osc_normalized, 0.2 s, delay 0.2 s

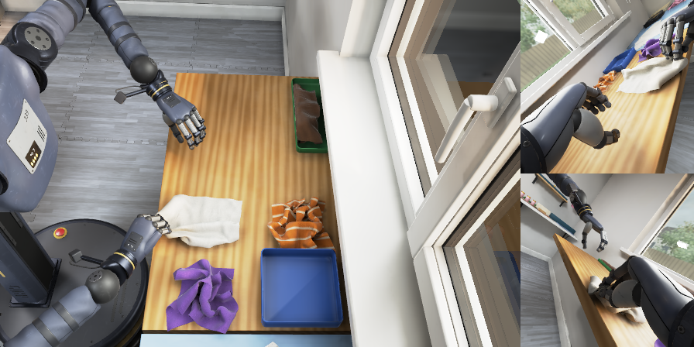R 370 -62 792, 32 63 -71, 32 63 71, 0, tips 17 44 124, 23 56 127, 3 46 125, -13 47 122, -28 49 110. L 428 176 838, 31 -30 -90, -65 63 -43, 44, tips 15 -18 124, 21 -76 125, 4 -76 125, -12 -78 122, -27 -79 109. Base. Camera 577 -668 1846, 4 59 -80, 100 0 5

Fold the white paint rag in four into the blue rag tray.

[-0.011, 0.019, 0.146, -0.038, 0.049, 0.076, 0.99, 0.000, 0.000, 0.000, 0.000, 0.000, 0.000, 0.000, 0.000, 0.000, 0.000, 0.000, 0.000, 0.000, 0.000, 0.000, 0.000, 0.000, 0.000, 0.000, 0.000, 0.000, 0.09, 0.000, 0.000, 0.000, 0.000, 0.000, 0.000, 0.000, 0.000, 0.000, 0.000, 0.000, 0.000, 0.000, 0.000, 0.000, 0.000, 0.000, 0.000]
